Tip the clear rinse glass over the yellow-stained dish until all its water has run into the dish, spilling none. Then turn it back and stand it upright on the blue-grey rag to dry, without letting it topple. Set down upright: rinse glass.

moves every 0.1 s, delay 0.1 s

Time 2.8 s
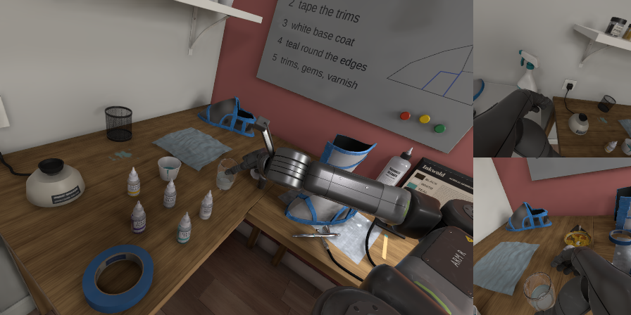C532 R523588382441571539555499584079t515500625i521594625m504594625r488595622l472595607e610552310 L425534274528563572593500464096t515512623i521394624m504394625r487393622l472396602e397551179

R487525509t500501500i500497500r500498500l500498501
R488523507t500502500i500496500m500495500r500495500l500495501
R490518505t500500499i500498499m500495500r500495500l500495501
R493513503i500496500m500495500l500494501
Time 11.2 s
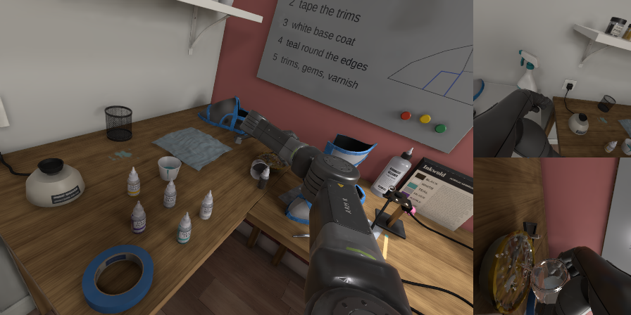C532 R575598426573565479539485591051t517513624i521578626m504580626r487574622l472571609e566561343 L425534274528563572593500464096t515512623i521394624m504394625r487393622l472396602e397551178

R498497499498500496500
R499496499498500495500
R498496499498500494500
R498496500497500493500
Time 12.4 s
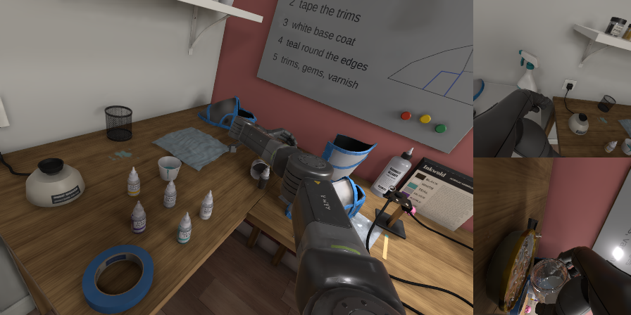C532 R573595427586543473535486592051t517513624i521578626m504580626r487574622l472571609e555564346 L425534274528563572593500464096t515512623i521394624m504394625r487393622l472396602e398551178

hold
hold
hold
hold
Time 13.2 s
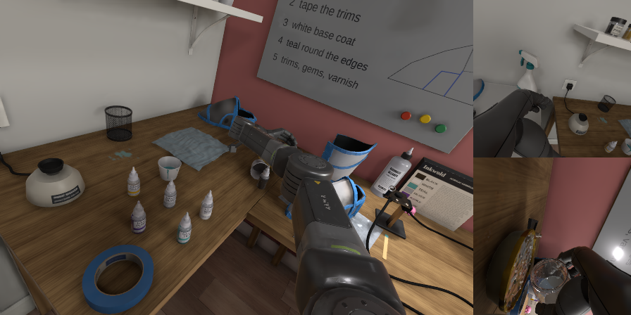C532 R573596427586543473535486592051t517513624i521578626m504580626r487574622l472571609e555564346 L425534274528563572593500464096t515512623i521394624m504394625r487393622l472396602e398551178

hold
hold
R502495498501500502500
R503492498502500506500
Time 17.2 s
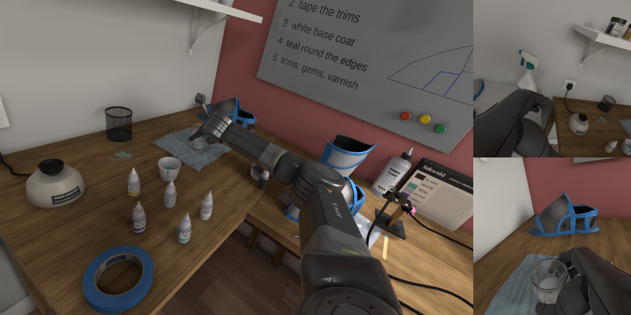C532 R489601436444574537552497585051t517513624i521578626m503580626r487574622l472571609e562567344 L425534274528563572593500464096t515512623i521394624m504394625r487393622l472396602e398551178

hold
R501497499
hold
hold
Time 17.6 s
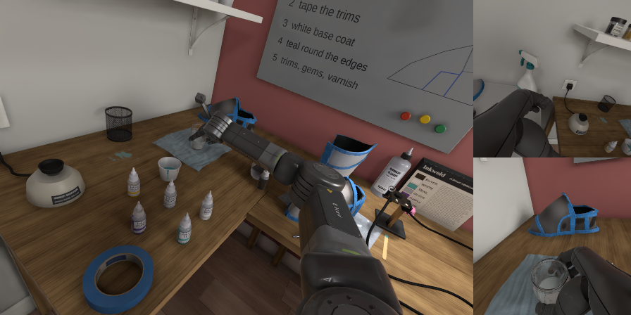C532 R489601436444574537552497585051t517513624i521578626m503580626r487574622l472571609e562567344 L425534274528563572593500464096t515512623i521394624m504394625r487393622l472396602e398551178

hold
hold
Rt500524496i499486498m501491499r500497499
Rt500504500i500498500m500498500r500499500
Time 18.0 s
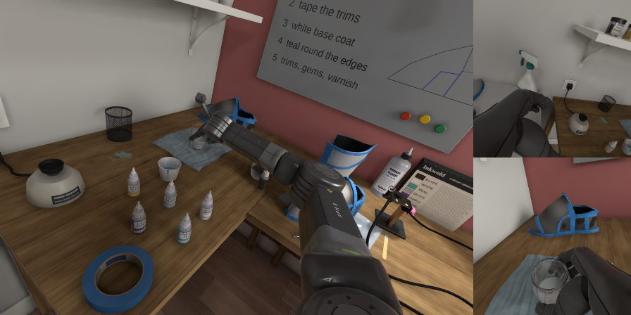C532 R489601436444574537552497585051t517513624i521578626m503580626r487574622l472571609e562567344 L425534274528563572593500464096t515512623i521394624m504394625r487393622l472396602e398551178

Rt500499500i500501500m500501500r500501500l500501500
Rt500499500i500501500m500501500r500502500l500502500
Rt500499500i500502500m500502500r500503500l500503500
Rt500499500i500502500m500502500r500503500l500503500
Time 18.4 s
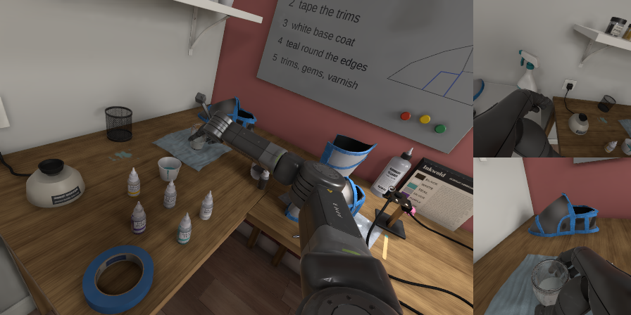C532 R489601436444574537552497585056t517510624i521580626m504581626r487576622l472573609e562567344 L425534274528563572593500464096t515512623i521394624m504394625r487393622l472396602e398551178

Rt500494500i500507500m500507500r500510500l500510500
Rt499491500i500510500m500510500r500513500l501516500
Rt499494500i500508500m500507500
Rt499498500m500503499
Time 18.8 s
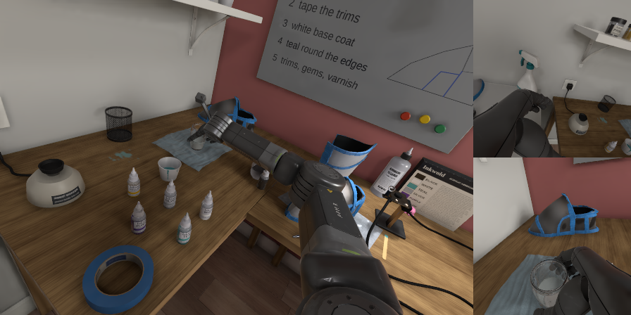C532 R489601436444574537552497585073t516502625i521590626m503591626r487589622l472589609e562567344 L425534274528563572593500464096t515512623i521394624m504394625r487393622l472396602e398551179

R502496498t499497500i500504500m501503499r501505500l500506498
R504489496t499492500i500509500m501509500r501510500l500508497
R508480493t499491500i500509500m500509500r500510500
R511470490l499507497
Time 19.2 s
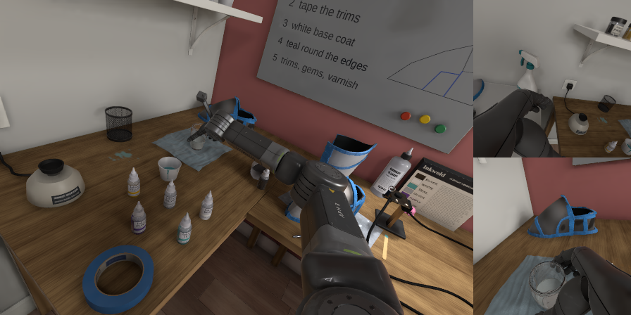C532 R490597435444574537552497585089t515495625i521599626m504598626r488599622l473596607e564565344 L425534274528563572593500464096t515512623i521394624m504394625r487393622l472396602e398551178

R515463488
R517458487
R518457487
R516463489
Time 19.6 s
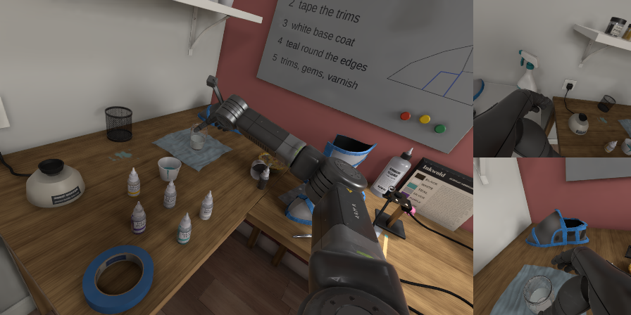C532 R496584431444574537552497585093t515493624i521601626m504600625r487601622l472600605e570562342 L425534274528563572593500464096t515512623i521394624m504394625r487393622l472396602e398551179

R512471492
R505485495
hold
hold
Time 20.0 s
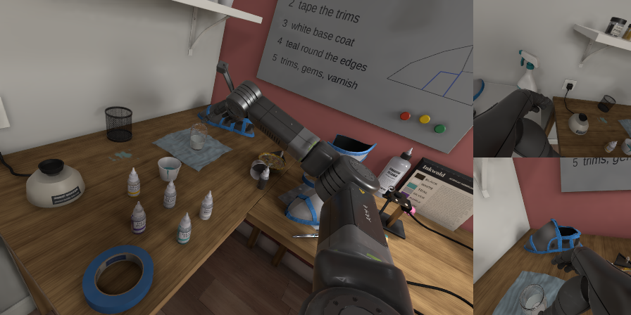C532 R500575429444574537552497585093t515493625i521601626m504600625r487601622l472600605e574559341 L425534274528563572593500464096t515512623i521394624m504394625r487393622l472396602e397551179

hold
R501498499
hold
hold
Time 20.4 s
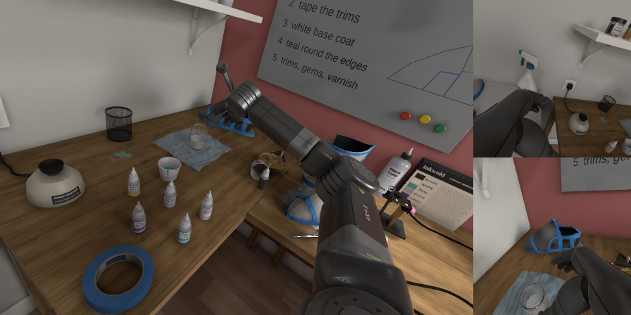C532 R500575429444574537552497585092t515493624i521601626m504600625r487601622l472600605e574559341 L425534274528563572593500464096t515512623i521394624m504394625r487393622l472396602e398551179

hold
hold
hold
hold
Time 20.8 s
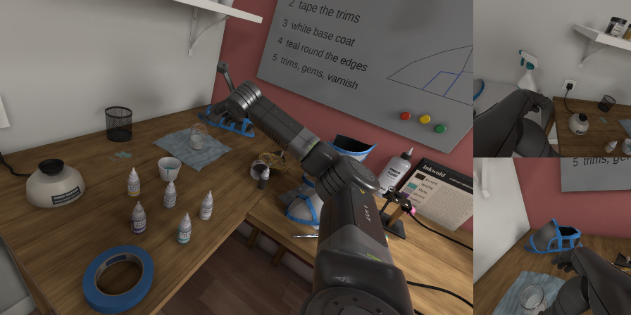C532 R500575429444574537552497585092t515493624i521601626m504600625r487601622l472600605e574559341 L425534274528563572593500464096t515512623i521394624m504394625r487393622l472396602e397551179

hold
hold
hold
hold
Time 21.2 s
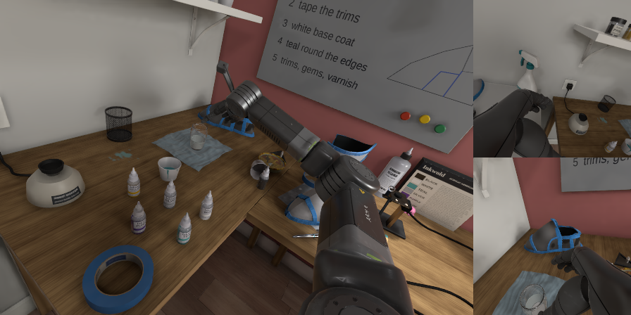C532 R500575429444574537552497585092t515493624i521601626m504600625r487601622l472600605e574559341 L425534274528563572593500464096t515512623i521394624m504394625r487393622l472396602e397551179

hold
hold
hold
hold
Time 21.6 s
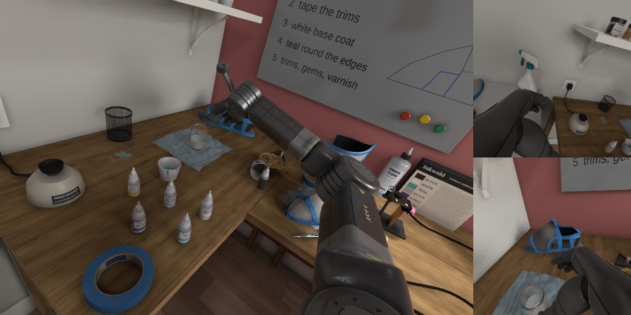C532 R500575429444574537552497585092t515493624i521601626m504600625r487601622l472600605e574559341 L425534274528563572593500464096t515512623i521394624m504394625r487393622l472396602e398551179

hold
hold
hold
hold
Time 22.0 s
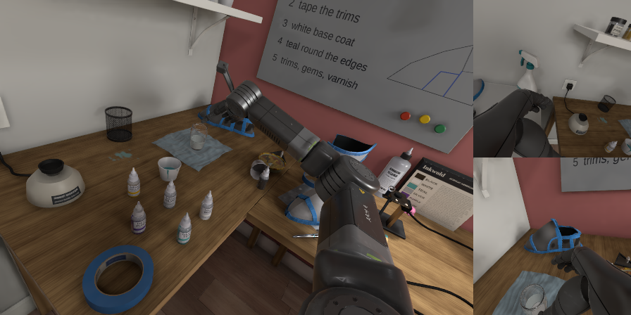C532 R500575429444574537552497585092t515493624i521601626m504600625r487601622l472600605e574559341 L425534274528563572593500464096t515512623i521394624m504394625r487393622l472396602e398551179

hold
hold
hold
hold
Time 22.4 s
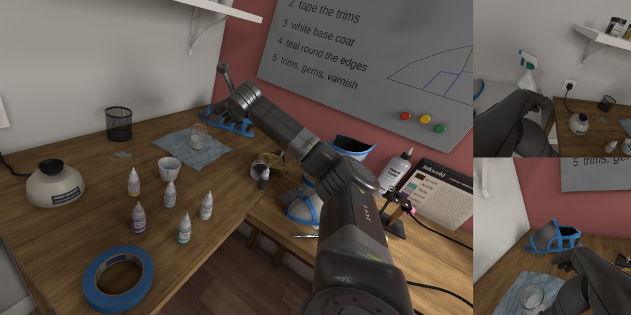C532 R500575429444574537552497585092t515493624i521601626m504600625r487601622l472600605e574559341 L425534274528563572593500464096t515512623i521394624m504394625r487393622l472396602e398551179

hold
hold
hold
hold
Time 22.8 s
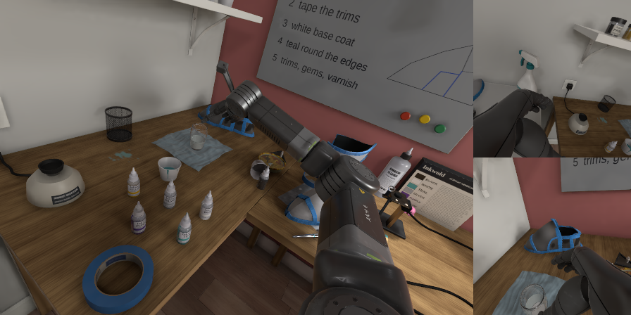C532 R500575429444574537552497585092t515493624i521601626m504600625r487601622l472600605e574559341 L425534274528563572593500464096t515512623i521394624m504394625r487393622l472396602e398551179

hold
hold
hold
hold
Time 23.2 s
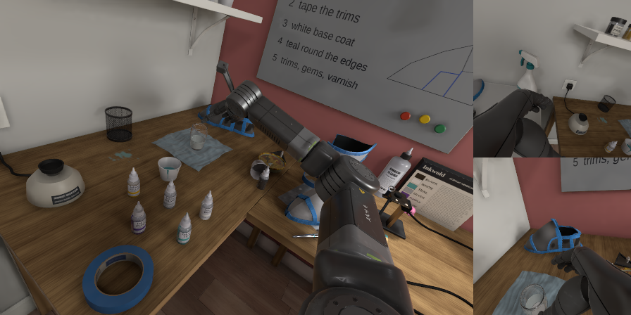C532 R500575429444574537552497585092t515493624i521601626m504600625r487601622l472600605e574559341 L425534274528563572593500464096t515512623i521394624m504394625r487393622l472396602e398551179

done
